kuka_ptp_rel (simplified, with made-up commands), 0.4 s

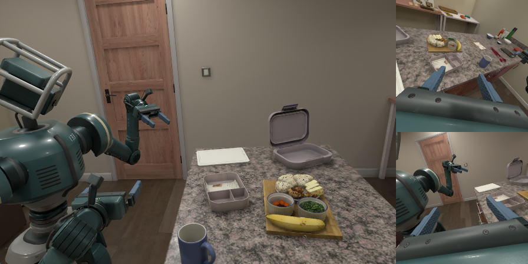R joints 36 24 -10 108 -61 88 -44, 383 -75 255, -27 96 -7, 96 27 1, 110. L joints -4 46 76 139 -76 99 6, 286 377 290, 84 -37 -40, -36 -93 10, 75. Torso joints 502. Base. Camera 809 -565 597, -33 89 -32, 94 33 -7

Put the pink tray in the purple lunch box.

R: PTP_REL {A1 0.04, A2 -0.01, A3 -0.01, A4 0.02, A5 -0.01, A6 -0.02, A7 0.05}
L: PTP_REL {A1 -6.19, A2 -1.24, A3 -14.50, A4 -2.27, A5 -20.82, A6 -5.32, A7 -3.96}
L: GRIP(31.8)
